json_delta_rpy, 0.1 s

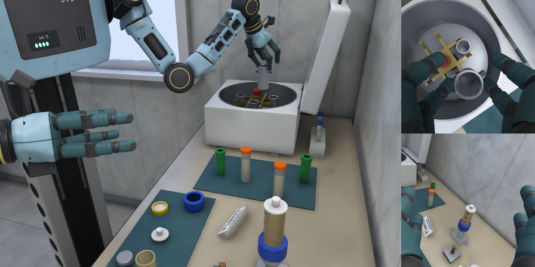R 518 -131 401, 40 91 -10, 89 -36 29, 112, tips 19 -66 131, 19 66 131, -19 66 131, -19 -66 131. L 328 620 309, 11 46 -88, 98 -22 1, 49, tips 19 32 131, 19 -33 131, -19 -23 135, -19 25 135. Base. Camera 903 -361 602, -61 65 -45, 75 66 -5

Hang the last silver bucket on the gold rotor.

{"left": {"position": {"x": -18.1, "y": 13.2, "z": -2.5}, "rotation": {"roll": 0.0, "pitch": -0.1, "yaw": 0.7}}}
